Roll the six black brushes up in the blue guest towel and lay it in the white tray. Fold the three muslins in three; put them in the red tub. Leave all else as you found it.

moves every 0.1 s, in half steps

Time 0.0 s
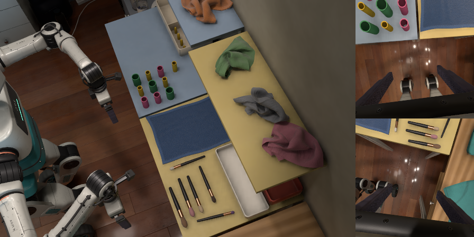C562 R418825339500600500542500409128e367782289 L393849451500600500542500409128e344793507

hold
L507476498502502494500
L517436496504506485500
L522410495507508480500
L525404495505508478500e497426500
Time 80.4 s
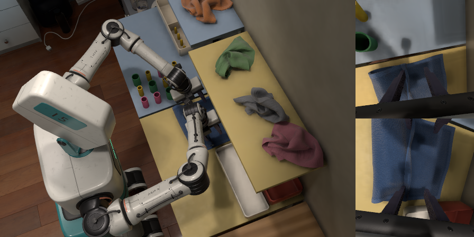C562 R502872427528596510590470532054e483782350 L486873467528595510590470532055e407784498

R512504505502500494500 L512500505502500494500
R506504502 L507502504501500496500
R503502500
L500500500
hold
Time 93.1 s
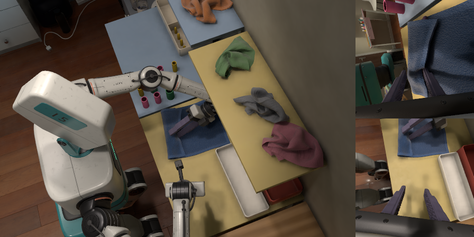C562 R476846364504593537600496499054e469776264 L459870428423557472554582519048e442803456

hold
L502502501500500500494
L512504505e508498472
L518506507501500498500e516494456
L519504508e513494451
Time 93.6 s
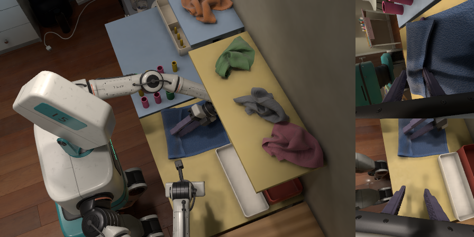C562 R476846364504593537600496499054e469776264 L461870429423558472554582520042e444803451

L521502510502500494494e512494458
L516500506e506494474
L506500502500500497494e502496494
Le499498502
L500500500500500500494
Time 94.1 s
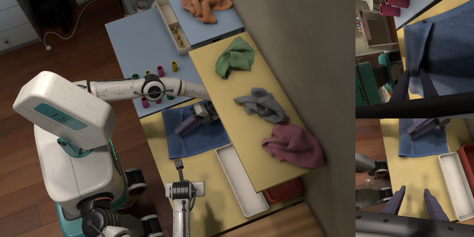C562 R476846364504593537600496499054e469776264 L464870431425560472557580520030e445802445

hold
L500502500500500500495
hold
hold
R485506530496514502536
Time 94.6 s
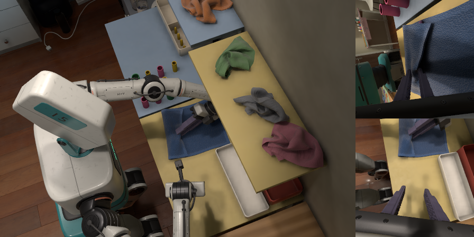C562 R476846364504593537600496499054e469776264 L464871430425560472557580520019e445802445

R474510559490530505500
R468512572489534507500
R469512571489534507500
R467512569491536508500e544470627
R469512571492536506500e530474628
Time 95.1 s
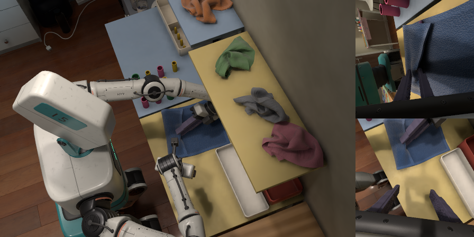C562 R468850382508596526595500470090e485767294 L464871430425560473557580520019e445802445

R469512571492534506500e519484626
R466512571492534506500e511492620
R469512568495536506500e500496611
R471512565496536505500
R474512565499536502500
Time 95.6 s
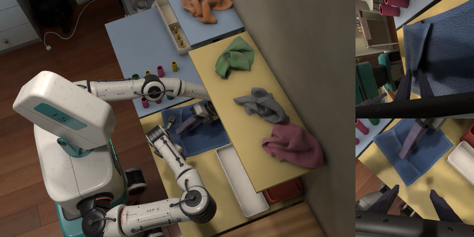C562 R459853400510598516580502440090e486765326 L464871431425560473557580520019e445802445

R474512565499536502500
R476512566499536502500
R477512564497536503500
R478512566497536503500e470510579
R478514566499534502500e466510574
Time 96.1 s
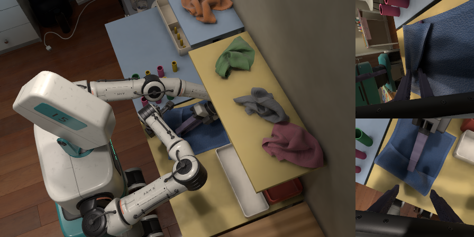C562 R453856418513599509554500416090e480767350 L464871431425560472557580520019e445802445

R484510550500526500500
R492504522
R499500504
hold
hold
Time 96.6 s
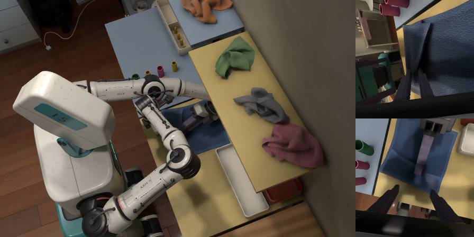C562 R450858425513599507544500410090e476769357 L464871430425560472557580520019e445802445

hold
hold
hold
hold
hold
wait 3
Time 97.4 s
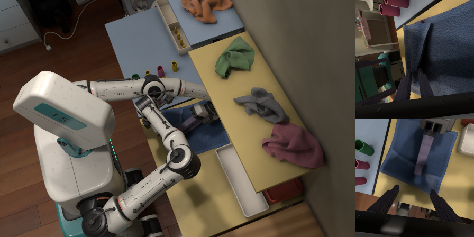C562 R451858425513599507545500410090e476769357 L464871431425560472557580520019e445802445

hold
hold
hold
hold
hold
hold
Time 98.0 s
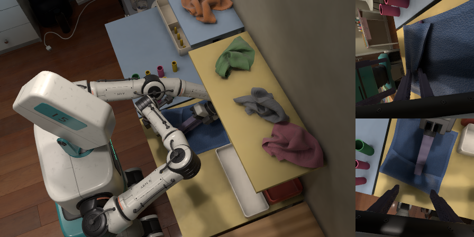C562 R451858425513599507545500410090e476769357 L464871431425560472557580520019e445802445

hold
hold
hold
hold
hold
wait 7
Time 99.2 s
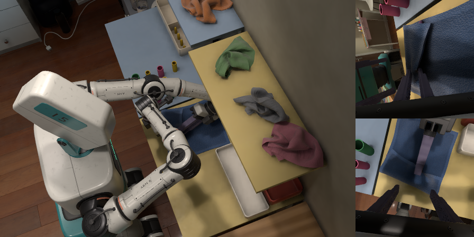C562 R451858425513599507545500410090e476769357 L464871430425560472557580520019e445802445

hold
hold
hold
hold
hold
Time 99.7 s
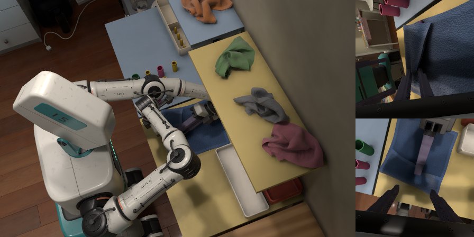C562 R451858425513599507545500410090e476769357 L464871430425560472557580520019e445802445

hold
hold
hold
hold
hold
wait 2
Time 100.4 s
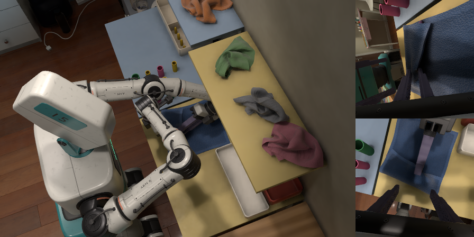C562 R451858425513599507545500410090e476769357 L464871430425560472557580520019e445802445

hold
hold
hold
hold
hold
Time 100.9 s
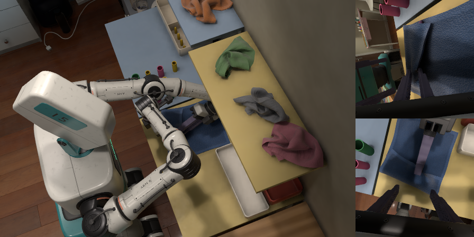C562 R451858425513599507545500410090e476769357 L464871430425560472557580520019e445802445

hold
hold
hold
hold
hold
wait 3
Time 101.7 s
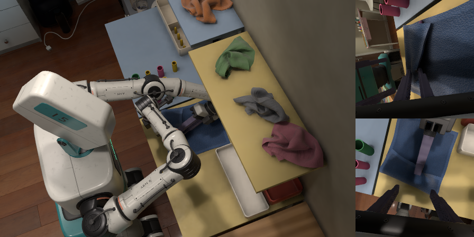C562 R451858425513599507545500410090e476769357 L464871430425560472557580520019e445802445

hold
hold
hold
R511498475500502500500 L500504503505500491494
R521494450499504502500 L500506506508500481500e497416556
R527492437499504502500 L502502504511500475500
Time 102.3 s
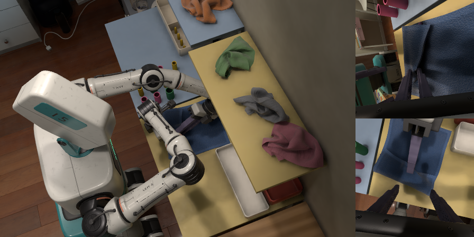C562 R454857418513599507543500410090e479768352 L464872431431568475564574523013e445793451

R531492429500504500500 L503504503510502469495e481418560
R535492422500504500500 L503506505513500466496e473426563
R537492419499506502500 L505504507511500465497e469436558
R537492419499506502500 L505502507510500467497e466442550
R537492419497504500500 L505502507512500468500e467456545
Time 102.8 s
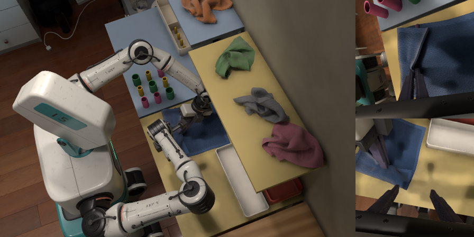C562 R463855396513599507539501408090e486765330 L466872433455588484583547530006e438773466

R536492418497504500500 L502500507513500466500e464456543
R536492418497506500500 L502498507513500466500e464462540
R537492419497506500500 L502496504512500468500e463464534
R537490419499506502500 L500492503510500467508e465466528
R531492429 L499490504512502468500e465466526
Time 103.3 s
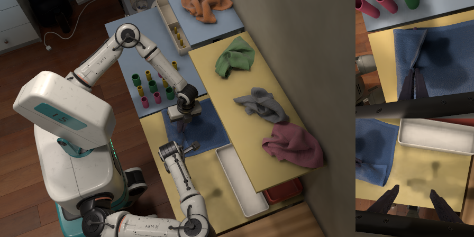C562 R474852374512599506534501406090e486764304 L466871434486599495593515533006e428763476

R517496459498502499500 L497488503510504469500e471476522
L496486502508510475500e473486522
L492480501504522485500e476498525
L487474500504532493500e478502523
L486472498503534497500e480498517
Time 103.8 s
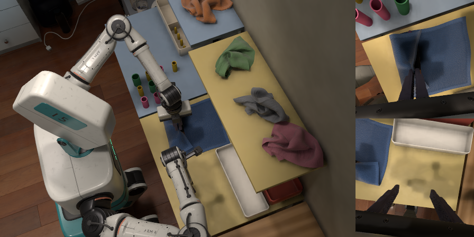C562 R475852371513599505534500406090e485764298 L464865434502600501599497516006e421760482

L484472500503534500500
L483476499503536500500
L483480496503536497500
L484488494503536497500
L486494498501536498500
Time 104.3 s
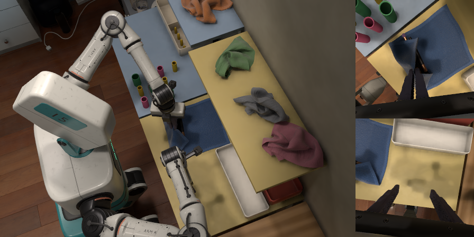C562 R475852371513599505534500406090e485764298 L460860433505600502598495482006e416757485

L488498498502536501500
L488500498502534501540
L491500498503534500540
L491500498503536500540e498494499
L490500499502536501540
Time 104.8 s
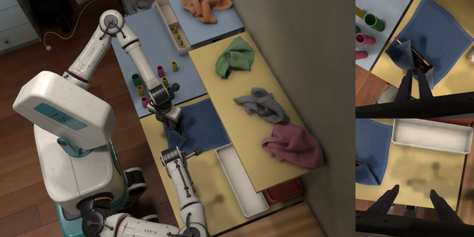C562 R475852371513599505534500406090e485764298 L457860433506600502588496453016e415757486

L488500498502536501540
L488500498503536500540
L490500497503534500535
L490500497503534500500
L488500498502536501500
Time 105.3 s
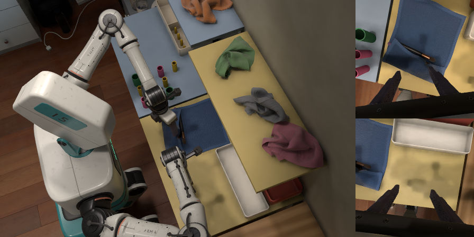C562 R475852371513599505534500406090e485764298 L454860432506600503568498426080e414758487

L488500498502536501500
L488500498503534500500
L487500497503534500500e497496500
L487500497502536501500e497492497
L490500497502536501500e497498500
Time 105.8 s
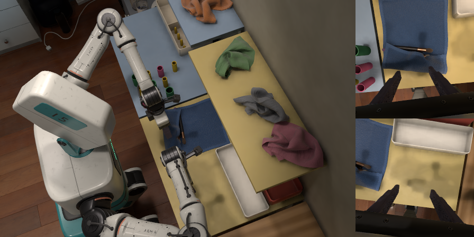C562 R475852371513599505534500406090e485764298 L451860431507600502536500407080e413757488

L490500497503530500500
L493500499503516500500
hold
hold
hold
